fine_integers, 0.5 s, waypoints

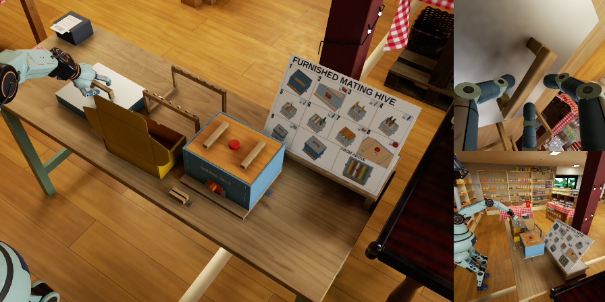R 687 338 89, 58 3 -81, 81 5 59, 44, tips 0 -30 147, 26 15 146, -26 15 146. Base. Camera -1 -845 1284, 48 40 -78, 64 -77 0
68712,33848,8870,18165,19208,6200,4425,0,-3014,14673,2631,1469,14629,-2607,1504,14642,0,0,0

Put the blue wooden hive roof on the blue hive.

69625,33883,7761,18145,19195,6258,4305,0,-2755,14666,2437,1369,14626,-2413,1403,14639,22,-18,1
